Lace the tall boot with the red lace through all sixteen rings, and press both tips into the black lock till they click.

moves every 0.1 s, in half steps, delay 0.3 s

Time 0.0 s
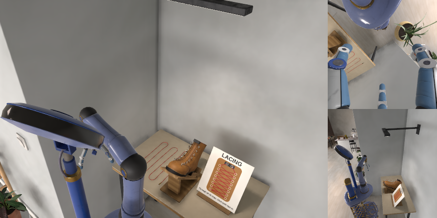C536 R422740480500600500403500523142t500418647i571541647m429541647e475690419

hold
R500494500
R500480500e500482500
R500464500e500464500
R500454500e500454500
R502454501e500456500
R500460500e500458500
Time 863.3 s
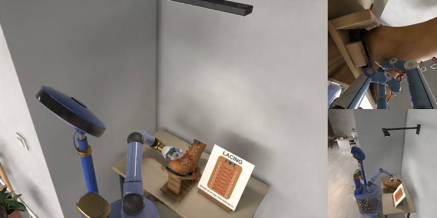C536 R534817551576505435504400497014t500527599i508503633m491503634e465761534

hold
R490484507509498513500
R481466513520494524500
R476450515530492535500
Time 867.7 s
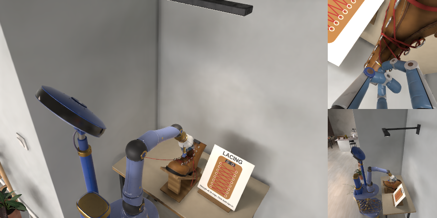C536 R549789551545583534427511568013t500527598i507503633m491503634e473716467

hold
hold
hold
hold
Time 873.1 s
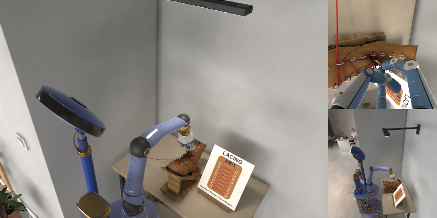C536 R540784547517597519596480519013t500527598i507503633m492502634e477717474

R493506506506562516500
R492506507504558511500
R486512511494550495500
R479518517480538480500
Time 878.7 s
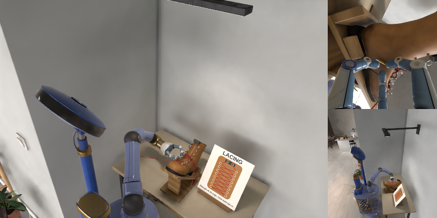C536 R532813553576512436510401493016t500487635i515509633m485509633e461757532

Rt500509494
Rt500509494
Rt500509493
Rt500509493
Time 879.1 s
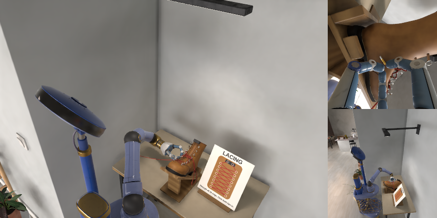C536 R532813553576512436510401493008t500500627i515509633m485509633e461757532

Rt500508493
Rt500508492
Rt500508492
Rt500507492
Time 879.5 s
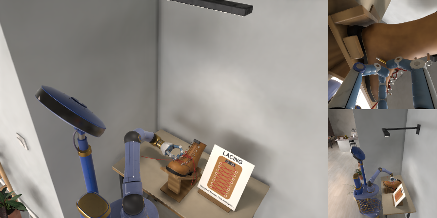C536 R532813553576512436510401493015t500511619i515509633m485509633e461757532

Rt500507492
Rt500506491
Rt500506492
R504498495t500506492
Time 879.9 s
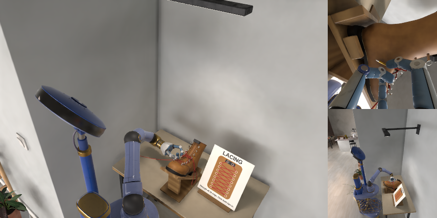C536 R532813553576512436510401493021t500520609i515509633m485509633e461757532

R510498492t500505494
R516500490
R516500490t500501499
R510500492t500501501
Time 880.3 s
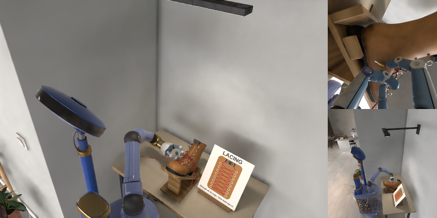C536 R533812551576512436510401493025t500527600i515509633m485509633e461757532

hold
Rt500499498
Rt500499499
hold
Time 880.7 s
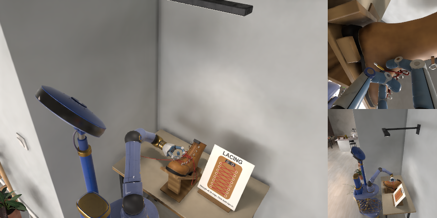C536 R535813550576512436510401493026t500528600i515509633m485509633e462756531

Rt500500499
R501500498t500500499
hold
R503500497t500500501
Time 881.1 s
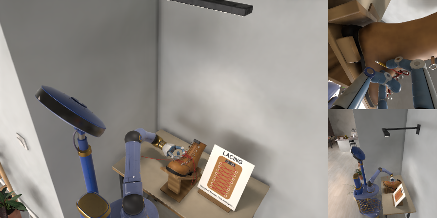C536 R535813550576512436510401493026t500527598i515509633m485509633e462756531

hold
R503500497t500501502
R500500500
Rt500500499
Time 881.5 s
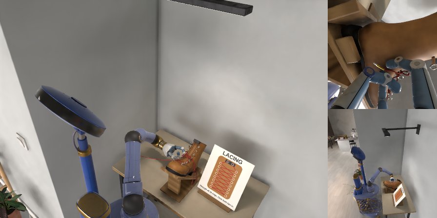C536 R535813550576512436510401493025t500527599i515509633m485509632e462756531

Rt500499499
hold
Rt500499499
Rt500500499
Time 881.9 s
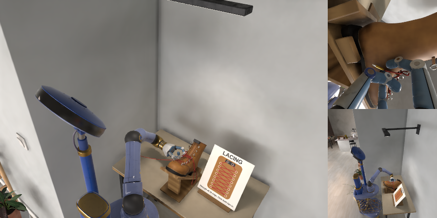C536 R535813550576512436510401493026t500527599i515509633m485509632e462756531

hold
Rt500501501
R499498502
R496498505503498499500t500501502
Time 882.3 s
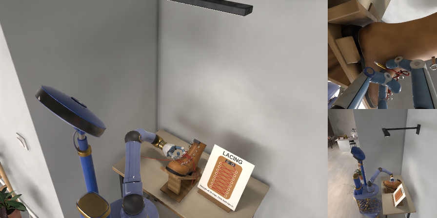C536 R535813550576512436510401493025t500527598i515509633m485509632e462756531

R494502504t500500501
R497506501500500500500t500499499
R501506498t500499499
R503504497t500499499
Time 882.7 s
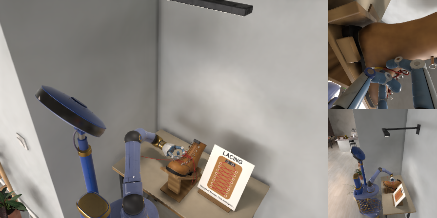C536 R535813551576512437509401492026t500528600i515509633m485509632e461756531

Rt500500499
R503500497
hold
Rt500500501
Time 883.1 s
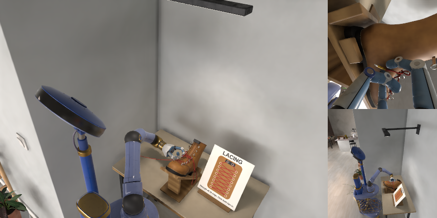C536 R535814550576512436509401492025t500527598i515509633m485509632e462757532

Rt500500502
Rt500501502
hold
Rt500500498
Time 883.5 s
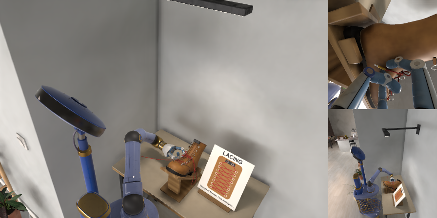C536 R535814550576512436509401492025t500527598i515509633m485509632e462756531

Rt500499499i497498501m503498501
hold
Rt500499500i496498501m503498501
Ri496497499m503498501
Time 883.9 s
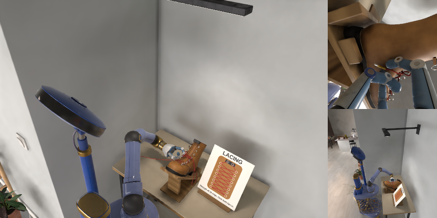C536 R535814550576512436509401492024t500527598i514508633m486508633e462756531

Ri495497499m504498501
Rt500501501i495497498
Ri495497498m504498500
Rt500501501i495497497m504498499
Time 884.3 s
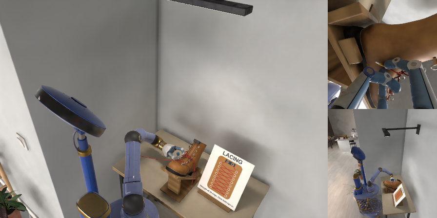C536 R535814550576512436509401492018t500527598i510506633m489506633e462756532

Rt500500501i494497497
Rt500499499i494498497
hold
hold
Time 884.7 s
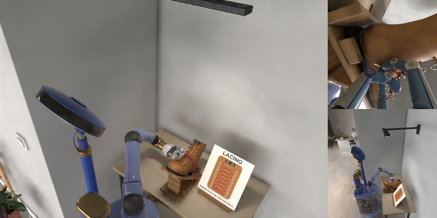C536 R535814550576512436509401492014t500527599i508503633m491504634e462756532

R500498500t500500499i495500497
R497498503m503500499
R494496504
R493496506
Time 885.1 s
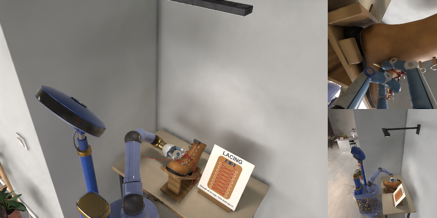C536 R535814550576512436510401492014t500527598i508503633m491504634e462756532

R492494507
R492492507
hold
hold
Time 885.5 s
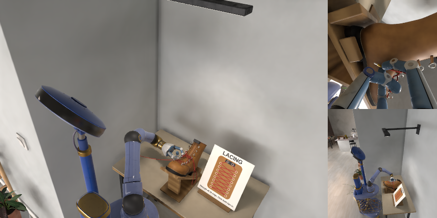C536 R534813551576512436510401492014t500527597i508503633m491504634e461756531

hold
R503504497
R508506493
R509506491
R508506493
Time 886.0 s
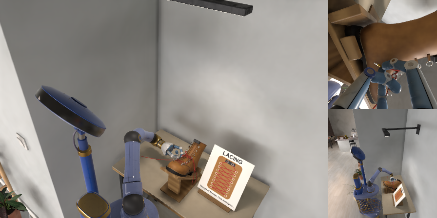C536 R533812552576512436510401492014t500527597i508503633m491504634e461757532

hold
hold
hold
Rt500501502i496500498m502500499
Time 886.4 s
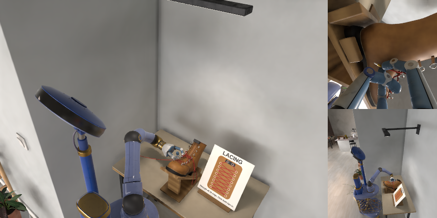C536 R535814550576512436509401492014t500527597i508503633m491504634e461757532

Rt500500501i499500499m501500499
Rt500499500i501500500m499500500
Rt500498499i501501500m499501500
R499498502t500498501i502501500m498501500
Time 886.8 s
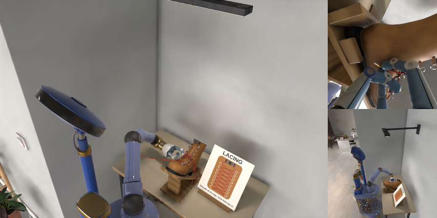C536 R535814550576512436509401492014t500527599i508503633m491504634e461757532

R497498503500502500500t500494506i503502500m497502500
R493500506500512500500t500477522i507505500m494504499
R491500509499520502500t500472525i509506500m492506499
R493500510497516501500t500472523i506504500m495504499
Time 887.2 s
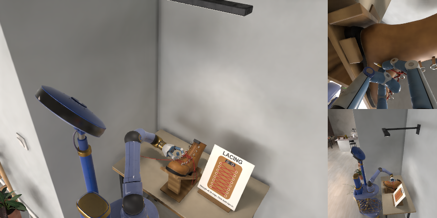C536 R534813551576512436510401492015t500524600i509504633m489505634e461757532

R492498507t500481513i502501499m499501499
R493496506t500485509
R494498504t500490505i499500500
Ri499500500
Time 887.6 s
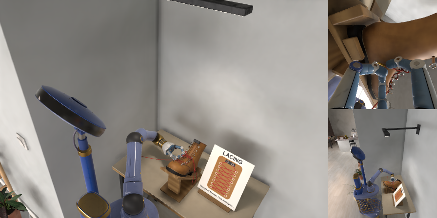C536 R533814552569512429509401492012t500496626i517509633m483510633e464762534

Rt500497501m501500500
hold
hold
hold
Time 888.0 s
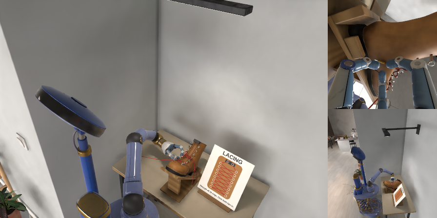C536 R532813553569512428509401492019t500484632i516509633m484509633e463762535

Rt500504503
Rt500504504
Rt500508498
Rt500510495
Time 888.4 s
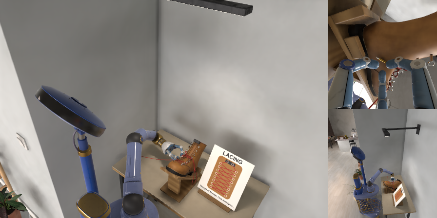C536 R532813553569512428509401492019t500483632i516509633m485509632e463762535

Rt500510495
Rt500510494
Rt500509494
Rt500509494
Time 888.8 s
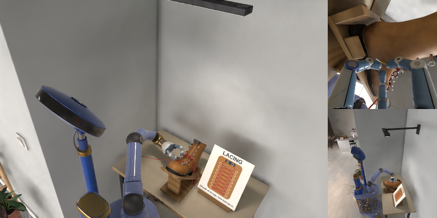C536 R532813553569512428509401492011t500494631i516509633m485509632e463762535

Rt500509493
Rt500509493
Rt500508493
Rt500508492
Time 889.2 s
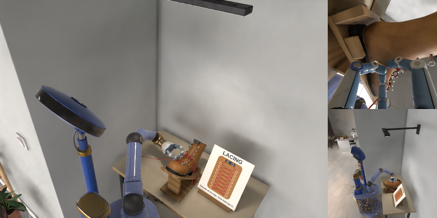C536 R532813553569512428509401492010t500504625i516509633m485509632e463762535

Rt500507492
Rt500507492
Rt500507491
Rt500506492
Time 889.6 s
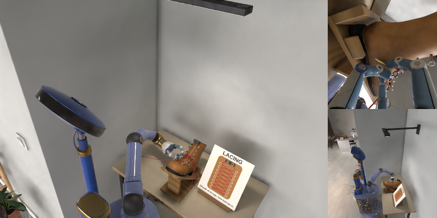C536 R532813553569512428509401492017t500514615i516509633m485509632e463762535

R509500495t500506492
R516502490t500506492
R517502486
R512502488t500502497
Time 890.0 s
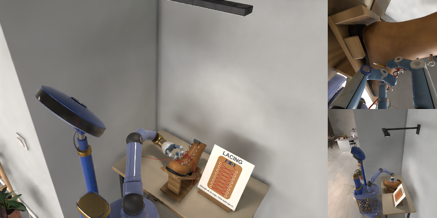C536 R532813553569512429509401492023t500522605i516509633m485509632e464762535

R507500494
Rt500500501
hold
hold
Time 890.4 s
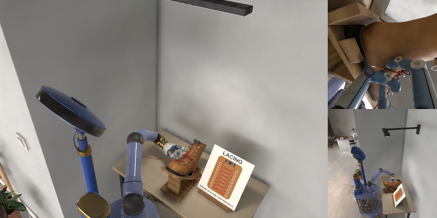C536 R535814550569512428509401492026t500527599i516509633m485509632e465761534

R501500498t500500498
Rt500499498
R501500498
R503500497
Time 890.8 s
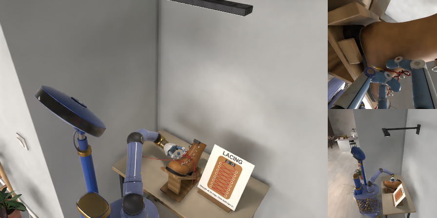C536 R535814550569512428509401492026t500527600i516509633m485509633e465761534

hold
R503500497t500501500
R502500496t500501501
hold
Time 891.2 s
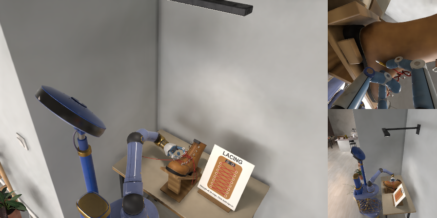C536 R536814550569512428509401492025t500526598i516509633m485509632e465761534

R500500500t500501502
hold
Rt500499498
Rt500499499
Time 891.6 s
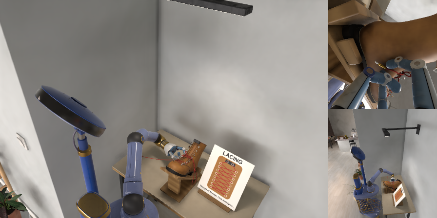C536 R536814550569512428509401492025t500527599i515509633m485509632e465761534

Rt500499499
Rt500500499
Rt500500499
hold
